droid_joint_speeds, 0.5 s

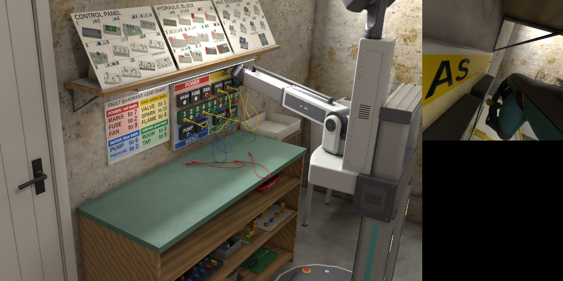R joints 25 94 284 -52 -58 90, 817 -492 318, 38 -36 -86, -10 -93 34, 0, tips 15 37 104, 19 56 102, 7 33 70, -8 29 64, -17 31 57. Torso joints 688. Base. Camera -421 1893 1027, 48 -80 -37, -85 -52 2

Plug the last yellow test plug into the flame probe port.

[0.00, 0.00, 0.001, 0.00, 0.00, 0.00, 1.00, 0.000, 0.000, 0.000, 0.000, 0.000, 0.000, 0.000, 0.000, 0.000, 0.000, 0.000, 0.000, 0.000, 0.000, 0.000, 0.000, 0.000, 0.000, 0.000]
